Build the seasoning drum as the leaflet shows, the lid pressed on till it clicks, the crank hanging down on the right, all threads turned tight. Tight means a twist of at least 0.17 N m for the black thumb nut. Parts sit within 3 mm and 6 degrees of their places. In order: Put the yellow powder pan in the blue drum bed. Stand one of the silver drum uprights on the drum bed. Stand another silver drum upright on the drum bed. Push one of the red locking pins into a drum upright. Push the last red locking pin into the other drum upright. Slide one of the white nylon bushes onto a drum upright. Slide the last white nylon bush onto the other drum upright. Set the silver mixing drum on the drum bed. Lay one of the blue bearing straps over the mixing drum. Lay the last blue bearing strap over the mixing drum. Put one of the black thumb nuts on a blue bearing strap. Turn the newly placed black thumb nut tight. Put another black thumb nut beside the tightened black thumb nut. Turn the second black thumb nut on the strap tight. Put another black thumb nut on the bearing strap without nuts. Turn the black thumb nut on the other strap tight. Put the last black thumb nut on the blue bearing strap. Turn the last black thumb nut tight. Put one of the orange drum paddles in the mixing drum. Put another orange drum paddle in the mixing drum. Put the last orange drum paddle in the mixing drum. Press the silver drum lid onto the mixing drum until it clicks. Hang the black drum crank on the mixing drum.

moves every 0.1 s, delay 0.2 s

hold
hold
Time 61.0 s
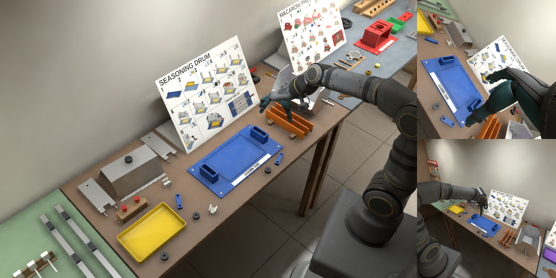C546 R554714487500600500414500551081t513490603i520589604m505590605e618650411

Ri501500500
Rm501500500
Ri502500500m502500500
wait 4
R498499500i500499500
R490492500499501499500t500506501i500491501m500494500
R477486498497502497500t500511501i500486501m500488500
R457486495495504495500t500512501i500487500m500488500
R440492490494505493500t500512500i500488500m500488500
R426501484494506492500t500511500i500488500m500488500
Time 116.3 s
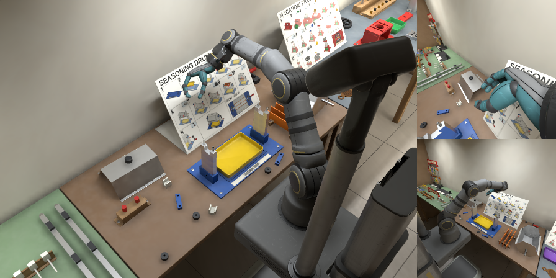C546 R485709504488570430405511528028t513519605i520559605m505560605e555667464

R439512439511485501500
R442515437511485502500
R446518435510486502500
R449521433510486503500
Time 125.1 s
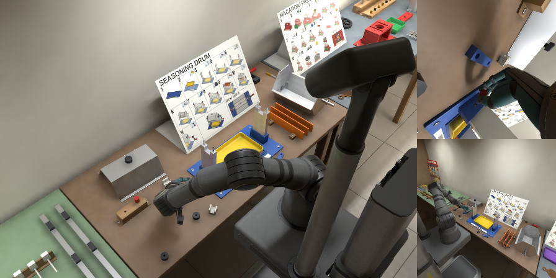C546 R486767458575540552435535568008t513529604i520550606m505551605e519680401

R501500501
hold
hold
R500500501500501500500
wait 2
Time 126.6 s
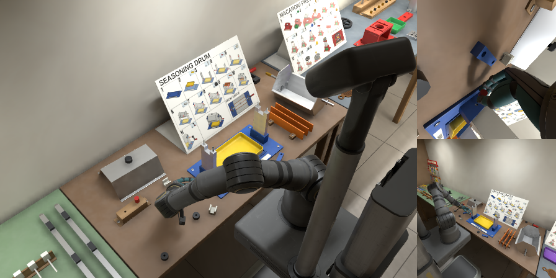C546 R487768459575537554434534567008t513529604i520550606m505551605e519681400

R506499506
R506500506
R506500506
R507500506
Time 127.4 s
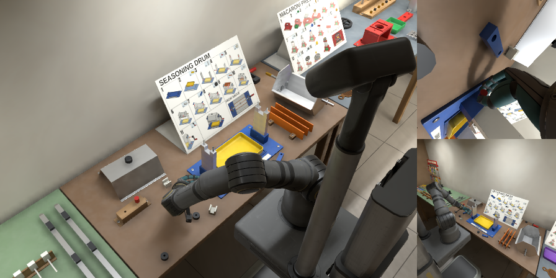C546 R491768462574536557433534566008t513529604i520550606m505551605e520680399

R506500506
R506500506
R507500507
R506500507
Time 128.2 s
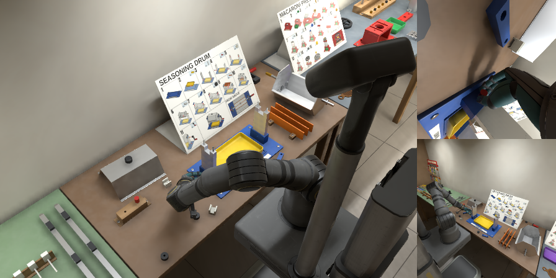C546 R494768465574536556433534566008t513529604i520550606m505551605e521679399

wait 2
Rt501510497i499495498m500495498
Rt500503499i500498499m500499499
Rt500499500i500501500m500501500
Rt500499500i500501500m500502500
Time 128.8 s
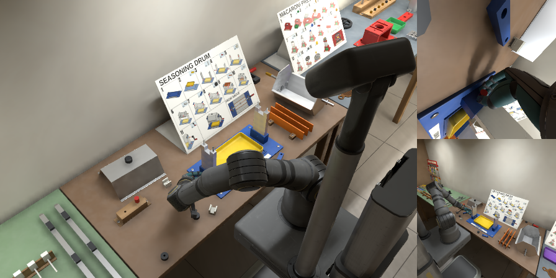C546 R494768466574536557433534566009t513529604i520550606m505550605e521678400

R501500502t500499500i500502500m500502501
Rt500498500i500503500m500503501
Rt500494500i499508500m500508501
Rt500493500i500507500m500511501
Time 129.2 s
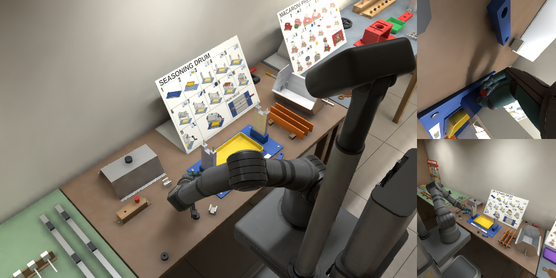C546 R494767466574536557433534566012t513527605i520551606m505551604e521678400

Rt500495500m500512502
Rm500510502
hold
hold
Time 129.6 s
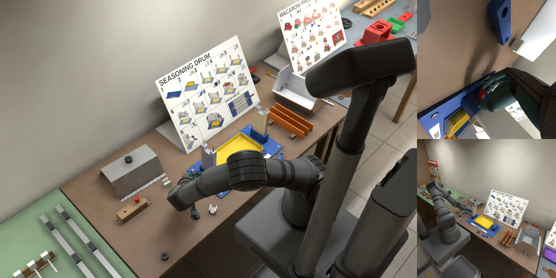C546 R494768466574536557433534566026t513520605i520559606m505559604e521678400

hold
R500499501i500499499
R494493497m500503501
R485485491
R473475485500498502500m500499500
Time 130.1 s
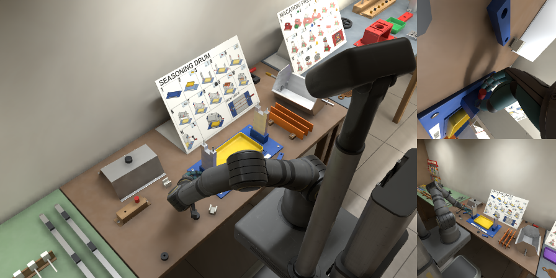C546 R494767465574536557433534566028t513520605i520558605m505563605e521678399

R462467481500495504500m500494500
R451466478499490507500
R442468476499486510500
R435474473499483514500
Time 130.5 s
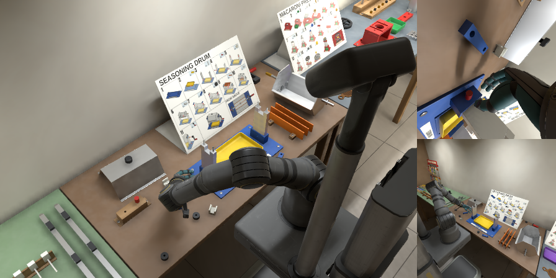C546 R486760461572538559431533564028t513520605i520558605m505561606e523676400

R432479471499482516500
R432485469498482518500
R434489468497482519500
R439494468496483519500
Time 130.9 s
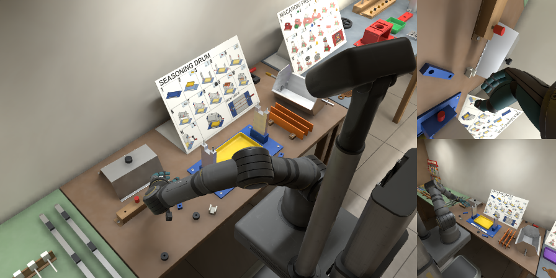C546 R466753453555547569417523551026t513520605i520558605m505559606e524675399

R446499470496484518500
R459508476497488515500
R471515483497491511500
R484516490
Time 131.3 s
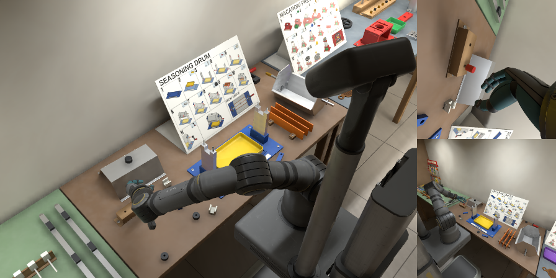C546 R446751444532558575407507535026t513520605i520558605m505559606e523678396

R492512495499497504500
R496506498
hold
hold
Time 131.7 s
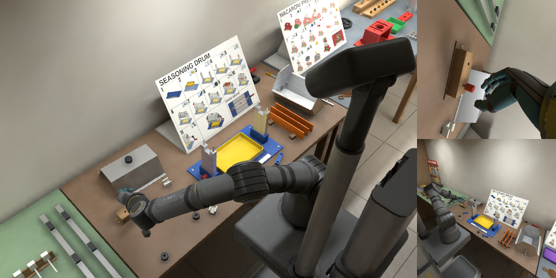C546 R440756440524562575404501530026t513520605i520558605m505559606e521682394

hold
hold
R499507500499499500500t500499500i500501501m500501500
R499514499
R498519499i500501500
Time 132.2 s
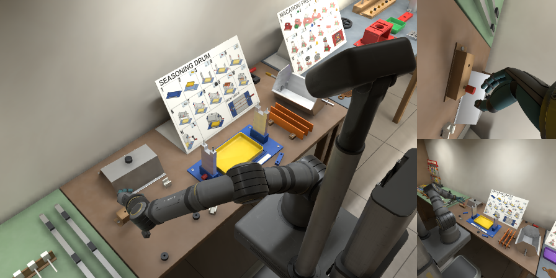C546 R440756440523562575404500529027t513520605i520558605m505559606e521683394

R499519500
R500514501
hold
hold
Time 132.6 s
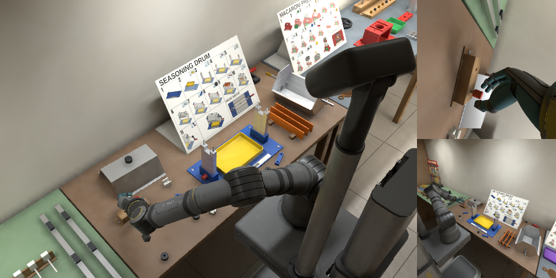C546 R439761439522562575404500528028t513519605i520559605m505560606e520686393

hold
hold
Rt500503500i500498500m500496499
Rt500505500i500495500m500494499
Rt500505500m500494500
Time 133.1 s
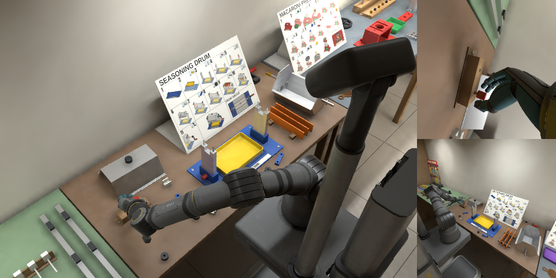C546 R439763439522562575404500528028t513519605i520559605m505560606e519687393

Rt500505500i500495500m500495500
Rt500504500i500495500m500495500
Rt500504500i500495500m500495500
Rt500505500i500495500m500495500
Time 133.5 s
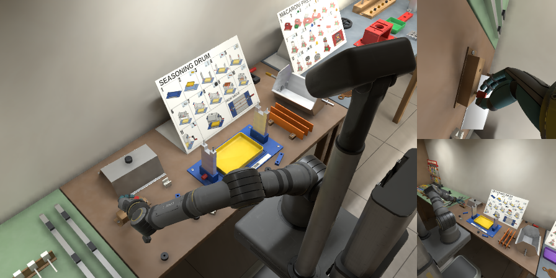C546 R439763439522562575404500528016t513525605i520554605m505553605e519687393

Rt499500500i500495500m500500499
Rt500505498i500498499m500498498
Rt501511497i499497499m500496498
Rt502516495i499495498m500493498
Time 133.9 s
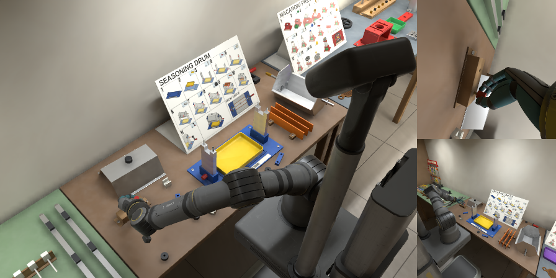C546 R439763439522562575404500528013t513525605i520549606m505550605e519687393

hold
Ri498493497m499492497
hold
hold
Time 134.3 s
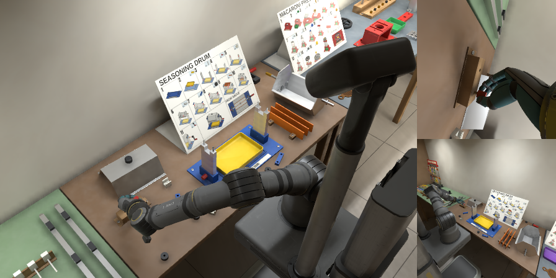C546 R439763439522562575404500528010t513528604i521550606m506550606e519687393

hold
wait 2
Rt500514496
hold
Rt500514495
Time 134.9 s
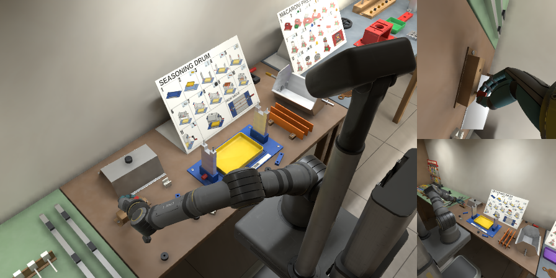C546 R439763439522562575404500528010t513527604i519550605m505550606e519687393

hold
hold
hold
R501486500
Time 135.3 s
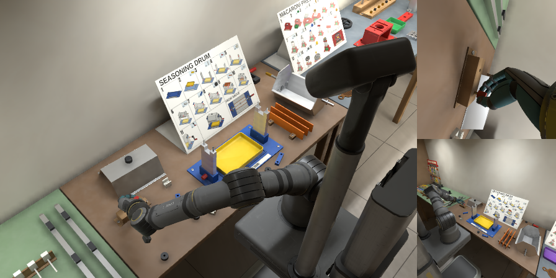C546 R439763439522562575404500528010t513527604i519550605m505550606e519687393

R503471499
R509451496498501501500
R518438493495502501500
R528428491492503502500
